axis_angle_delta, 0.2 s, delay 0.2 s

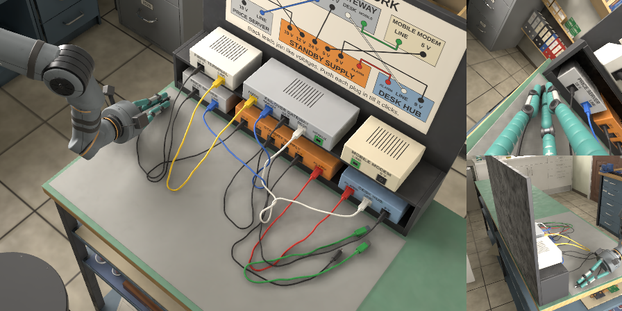R 629 -183 19, 94 7 -33, 33 3 94, 14. Base. Camera -145 -1014 1257, 49 36 -80, 63 -77 4

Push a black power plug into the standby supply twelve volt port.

position: -0.1 0.3 3.8; rotation: 0.18 0.89 0.41 0.6; gripper: 0.0
base: 0.0 0.0 0.0
